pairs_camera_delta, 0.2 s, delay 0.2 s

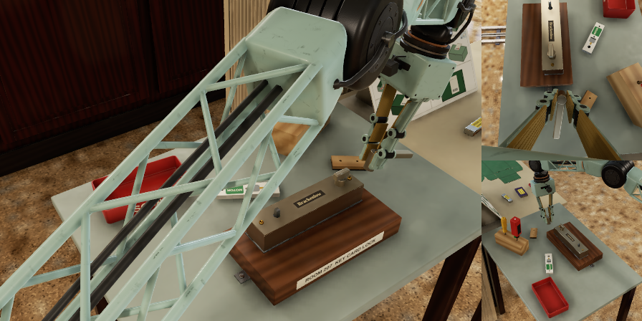R 285 -12 1091, -25 83 50, -39 -56 73, 22. Base. Camera 778, 0 -78 -63

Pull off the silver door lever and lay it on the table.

position x=-1 y=+47 z=+38 rotation rx=+0.6 ry=-9.6 rz=-5.2 grip=-22 | base forward=+0 left=+0 turn_left=+0.0
